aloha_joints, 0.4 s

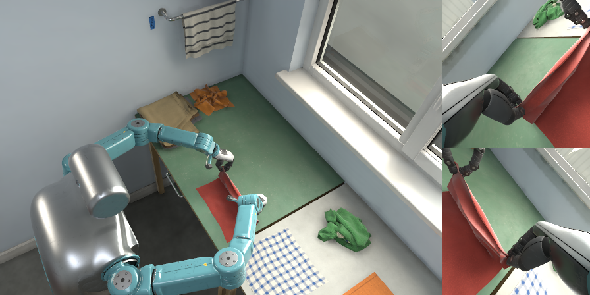R joints 109 29 -112 79 78 -47 42, 646 -139 891, -7 -2 -100, 95 29 -7, 0, tips 14 35 125, 21 48 125, 4 51 126. L joints 87 25 -77 78 55 -70 42, 647 113 892, -7 2 -100, -98 20 7, 0, tips 16 -39 123, 21 -54 125, 4 -55 124. Torso joints 239. Base. Camera 111 -658 2218, 35 52 -78, 85 -52 3
[1.525, 0.441, -1.338, 1.366, 0.960, -1.218, 0.741, 0.00, 0.016, -0.039, 0.123, 0.021, -0.054, 0.125, 0.004, -0.055, 0.124, 1.898, 0.499, -1.948, 1.386, 1.365, -0.824, 0.740, 0.00, 0.014, 0.035, 0.125, 0.021, 0.048, 0.125, 0.004, 0.051, 0.126, 0.239, 0.000, 0.000, 0.000]

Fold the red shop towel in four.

[1.465, 0.496, -1.336, 1.456, 0.741, -1.059, 0.855, 0.00, 0.016, -0.044, 0.121, 0.021, -0.049, 0.123, 0.004, -0.054, 0.124, 1.856, 0.562, -1.946, 1.472, 1.015, -0.671, 0.991, 0.00, 0.016, 0.049, 0.121, 0.020, 0.041, 0.123, 0.005, 0.046, 0.123, 0.239, 0.000, 0.000, 0.000]
